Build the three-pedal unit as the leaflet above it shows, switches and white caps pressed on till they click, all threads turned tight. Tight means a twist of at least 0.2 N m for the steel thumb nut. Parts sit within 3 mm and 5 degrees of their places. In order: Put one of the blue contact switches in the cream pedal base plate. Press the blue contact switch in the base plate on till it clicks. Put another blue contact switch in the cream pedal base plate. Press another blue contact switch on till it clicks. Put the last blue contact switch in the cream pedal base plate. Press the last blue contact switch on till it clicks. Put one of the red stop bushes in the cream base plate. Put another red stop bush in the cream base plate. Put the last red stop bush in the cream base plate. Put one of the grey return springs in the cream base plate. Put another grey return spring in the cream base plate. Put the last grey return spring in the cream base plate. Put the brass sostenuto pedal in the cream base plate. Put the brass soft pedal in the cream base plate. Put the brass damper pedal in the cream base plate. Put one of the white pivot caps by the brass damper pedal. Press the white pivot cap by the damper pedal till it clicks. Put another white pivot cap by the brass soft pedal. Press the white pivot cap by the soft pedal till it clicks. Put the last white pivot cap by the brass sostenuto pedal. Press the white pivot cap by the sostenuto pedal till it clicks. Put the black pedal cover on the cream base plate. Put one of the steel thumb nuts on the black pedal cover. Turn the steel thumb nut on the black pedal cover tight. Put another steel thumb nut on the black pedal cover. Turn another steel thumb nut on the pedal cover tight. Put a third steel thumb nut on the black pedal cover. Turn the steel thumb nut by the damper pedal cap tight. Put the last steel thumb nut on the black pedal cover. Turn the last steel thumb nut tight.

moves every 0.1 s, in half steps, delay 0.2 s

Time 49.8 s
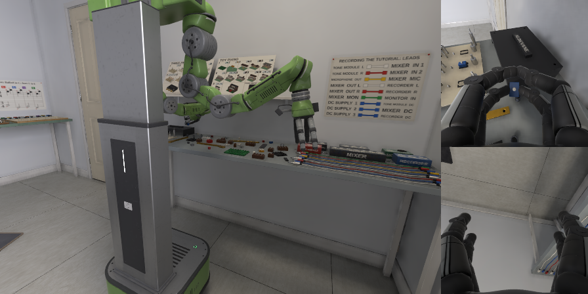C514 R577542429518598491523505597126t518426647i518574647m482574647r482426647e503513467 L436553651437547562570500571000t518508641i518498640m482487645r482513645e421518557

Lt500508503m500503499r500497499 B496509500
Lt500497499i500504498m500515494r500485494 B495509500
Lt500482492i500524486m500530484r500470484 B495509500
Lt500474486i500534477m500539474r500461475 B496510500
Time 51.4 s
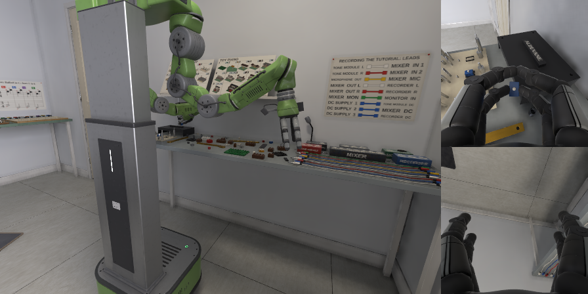C514 R565542429518598490523505597126t518426647i518574647m482574647r482426647e491513467 L424553651437547562570500571000t518508642i518498640m482487646r482513646e408518557

Lt500501500i500500501m500515494r500485494 B497506500
Lt500508503i500490505m500505499r500495499 B497507500
Lt500509503i500488505m500503499r500497499 B496508500
Lt500503501i500496502m500509497r500492497 B496509500
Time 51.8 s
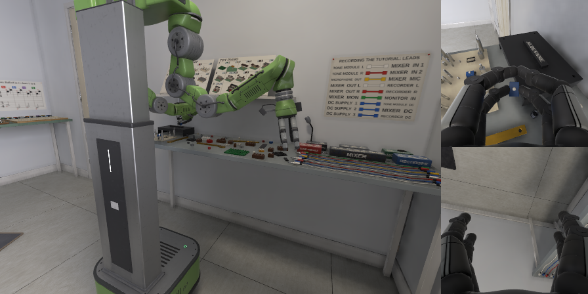C514 R562542429518598491523505597126t518426647i518574647m482574647r482426647e489513467 L421553651437547562570500571000t518509642i518498641m482487646r482513646e406518557

Lt500487494i500517490m500525487r500476487 B496509500
Lt500475487i500533478m500538476r500463476 B496509500
Lt500477488i500530479m500539474r500461475 B495509500
Lt500487493i500518489m500532481r500468481 B495509500
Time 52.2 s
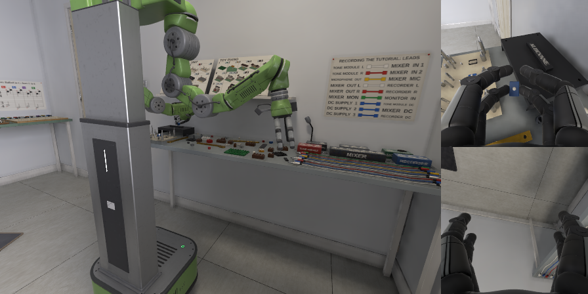C514 R558542429518598491523505597126t518426647i518574647m482574647r482426647e485513467 L417553651437547562570500571003t518512643i518493643m482487646r482514646e402518557

Lt500494497i500509495m500524488r500476488 B496509500
Lt500501500i500500501m500515494r500485494 B496508500
Lt500508503i500491505m500505499r500495499 B497507500
Lt500508503i500489505m500503499r500497499 B497506500
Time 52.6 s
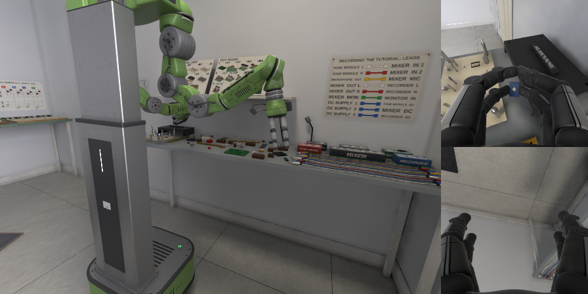C514 R554542429518598491523505597126t518426647i518574647m482574647r482426647e481513467 L413553651437547562570500571000t518508642i518498640m482487646r482513645e398518557

Lt500502501i500496502m500509497r500492497 B498505500
Lt500487495i500517491m500525488r500476488 B498503500
Lt500475487i500532478m500538476r500463476
Lt500478488i500530479m500539474r500461475 B500501500
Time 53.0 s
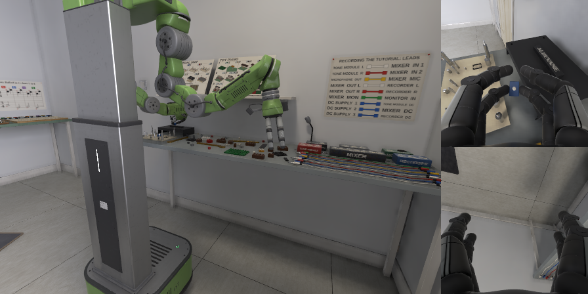C514 R551542429518598490523505597126t518426647i518574647m482574647r482426647e478513467 L410553651437547562570500571010t518516645i518490645m482486647r482514646e395518557

Lt500487492i500519488m500532480r500468481 B500502500
Lt500494497i500509495m500524488r500476489 B499503500
Lt500501500i500501500m500515494r500485494 B498504500
Lt500507503i500491504m500505498r500495499 B497505500
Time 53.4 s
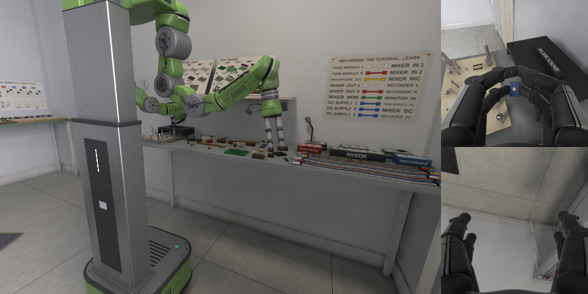C514 R551542429518598491523505597126t518426647i518574647m482574647r482426647e477513467 L410553651437547562570500571000t518508642i518498640m482488646r482513645e394518557

Lt500508503i500489505m500503499r500497499 B497506500
Lt500503501i500495502m500508497r500491497 B496508500
Lt500488494i500516491m500525487r500476488 B496509500
Lt500476487i500532479m500537476r500463477 B496509500
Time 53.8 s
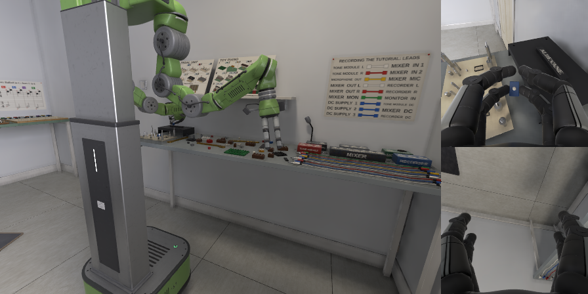C514 R548542429518598491523505597126t518426647i518574647m482574647r482426647e475513467 L407553651437547562570500571006t518514644i518492644m482486647r482514646e392518557

Lt500478487i500530479m500539474r500461474 B496509500
Lt500487493i500518489m500532481r500468481 B495509500
Lt500494497i500509495m500524488r500476488 B495509500
Lt500501500i500500501m500515494r500485494 B496509500
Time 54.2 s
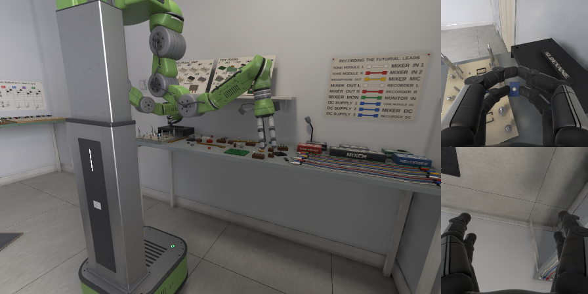C514 R544542429518598490523505597126t518426647i518574647m482574647r482426647e471513467 L403553651437547562570500571000t518508642i518499640m482487645r482513645e388518557

Lt500507503i500490505m500505499r500495499 B496508500
Lt500508503i500489505m500503499r500497499 B497507500
Lt500502501i500496502m500508497r500492497 B497506501
Lt500487495i500517491m500525488r500475488 B498506500
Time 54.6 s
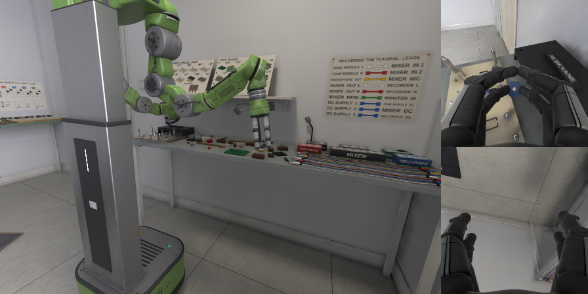C514 R539542429518598491523505597126t518426647i518574647m482574647r482426647e467513467 L399553651437547562570500571000t518511643i518496642m482487646r482514646e384518557

Lt500475487i500532478m500537476r500463476 B498504500
Lt500478487i500529479m500539474r500461474 B499503500
Lt500486493i500518488m500532481r500468481
Lt500494497i500509495m500524488r500476488
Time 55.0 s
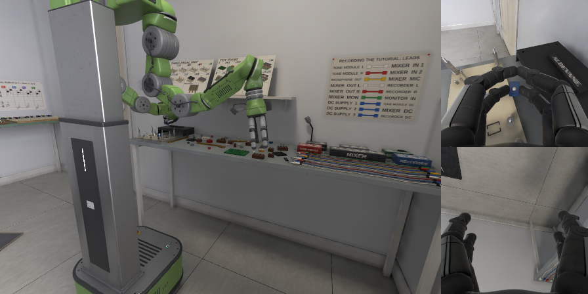C514 R537542429518598490523505597126t518426647i518574647m482574647r482426647e464513467 L396553651437547562570500571000t518508642i518498641m482487646r482513646e381518557

Lt500501500i500500501m500515494r500485494 B499501500
Lt500507502i500491504m500505498r500495498 B498503500
Lt500508503i500489505m500503499r500497499 B497505500
Lt500503501i500496502m500509497r500492497 B497506500
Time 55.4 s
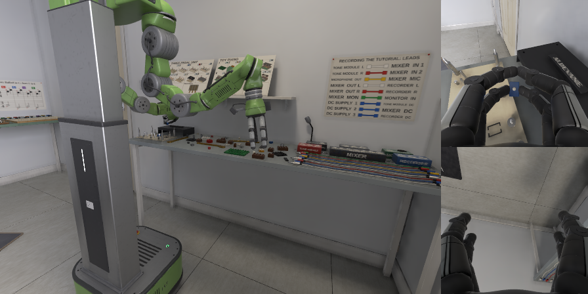C514 R537542429518598490523505597126t518426647i518574647m482574647r482426647e463513467 L395553651437547562570500571000t518509642i518498641m482487646r482513646e380518557

Lt500488495i500516491m500525488r500476488 B497507500
Lt500476487i500532478m500537476r500463476 B496508500
Lt500478487i500529479m500538474r500461474 B496509500
Lt500487493i500518489m500532481r500468481 B496509500
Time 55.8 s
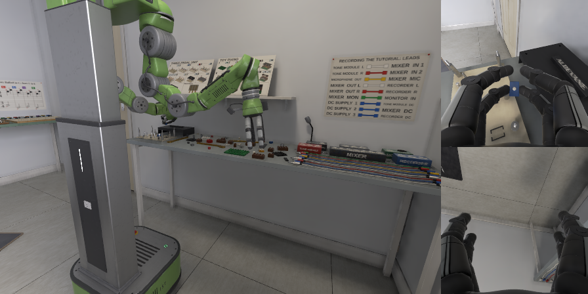C514 R534542429518598491523505597126t518426647i518574647m482574647r482426647e461513467 L392553651437547562570500571002t518512643i518494643m482487646r482514646e378518557

Lt500494497i500509496m500523488r500476488 B496510500
Lt500501500i500500501m500514494r500485494 B495510500
Lt500507503i500490505m500504499r500495499 B495509500
Lt500508503i500489505m500503499r500497499 B496508500
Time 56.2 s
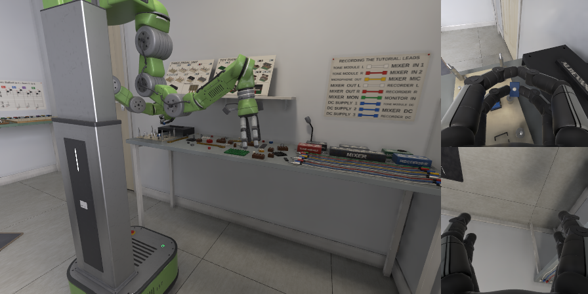C514 R530542429518598491523505597126t518426647i518574647m482574647r482426647e456513467 L388553651437547562570500571000t518509642i518498640m482488645r482513645e373518557

Lt500502501i500496502m500508497r500492497 B497508500
Lt500487495i500517491m500525488r500476488 B497507500
Lt500475487i500532478m500537476r500463476 B497506500
Lt500478488i500530479m500539475r500461475 B498504500
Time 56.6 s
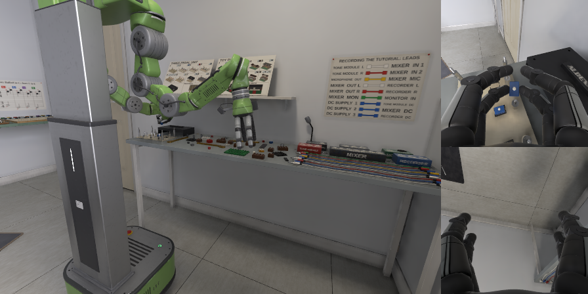C514 R525542429518598491523505597126t518426647i518574647m482574647r482426647e452513467 L384553651437547562570500571010t518516644i518489645m482486646r482514646e369518557

Lt500487492i500519488m500532481r500468481 B498503500
Lt500494496i500510495m500523488r500476488
Lt500501500i500500501m500514494r500485494
Lt500507503i500491504m500505499r500495499 B499502500
